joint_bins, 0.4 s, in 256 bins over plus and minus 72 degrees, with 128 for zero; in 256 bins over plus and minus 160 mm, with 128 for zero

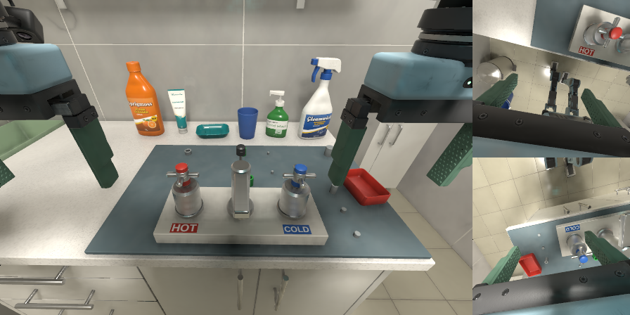R joints 156 42 -87 111 -55 105 -106, 394 -176 216, 0 0 -100, 0 100 0, 110. L joints 159 46 -87 113 -53 106 -107, 383 202 223, 0 0 -100, 0 -100 0, 110. Torso joints 352. Base. Camera 221 1 360, 82 0 -58, 0 -100 0

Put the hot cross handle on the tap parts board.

128 128 128 128 128 128 128 255 128 128 128 128 128 128 128 255 128 200 118 127
